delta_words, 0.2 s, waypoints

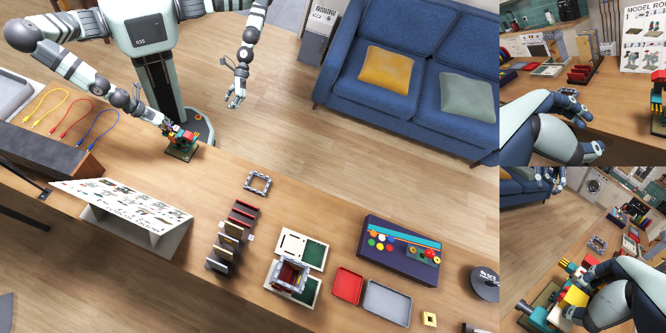R -292 967 675, 13 95 27, 91 -1 -41, 18, tips 12 23 104, 19 53 105, 5 54 105, -8 36 46. L -31 953 776, -53 82 -23, -41 -1 91, 26, tips 13 -20 104, 20 -59 105, 5 -58 105, -8 -34 55. Base. Camera 1154, 5 89 45, 100 -6 0

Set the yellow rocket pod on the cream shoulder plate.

R right 1 near 1 tipaway 1 close 14t501504499i500498499m500498499r500500500 L right 0 open 1t500500500i500500500m500500500r500500500 B500500500
